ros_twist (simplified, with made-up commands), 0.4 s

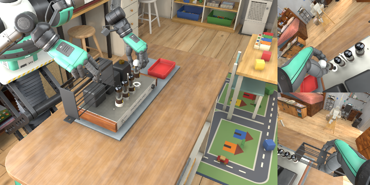R 546 -76 312, -4 37 -93, 99 13 0, 50, tips 14 14 124, 24 79 125, 6 79 125, -10 43 56, -22 42 51. L 504 234 173, -1 0 -100, -99 -12 1, 21, tips 15 -27 124, 24 -62 125, 6 -65 125, -10 -43 56, -22 -42 51. Base. Camera 1071 -517 738, -47 64 -60, 81 59 0

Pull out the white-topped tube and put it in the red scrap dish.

right_twist: {linear: {x: 0.000, y: 0.000, z: 0.000}, angular: {x: 0.00, y: 0.00, z: 0.00}}
right_gripper: {position: 0.035}
right_thumb: {thumb_x: 0.000, thumb_y: 0.000, thumb_z: 0.000}
right_index: {index_x: 0.000, index_y: 0.000, index_z: 0.000}
right_middle: {middle_x: 0.000, middle_y: 0.000, middle_z: 0.000}
right_ring: {ring_x: 0.000, ring_y: 0.000, ring_z: 0.000}
right_little: {little_x: 0.000, little_y: 0.000, little_z: 0.000}
left_twist: {linear: {x: 0.000, y: 0.000, z: 0.000}, angular: {x: 0.00, y: 0.00, z: 0.00}}
left_gripper: {position: 0.007}
left_thumb: {thumb_x: -0.003, thumb_y: 0.009, thumb_z: 0.003}
left_index: {index_x: 0.001, index_y: -0.005, index_z: 0.002}
left_middle: {middle_x: 0.001, middle_y: -0.005, middle_z: 0.000}
left_ring: {ring_x: 0.000, ring_y: 0.000, ring_z: 0.000}
left_little: {little_x: 0.000, little_y: 0.000, little_z: 0.000}
cmd_vel: {linear: {x: 0.000, y: 0.000}, angular: {z: 0.000}}
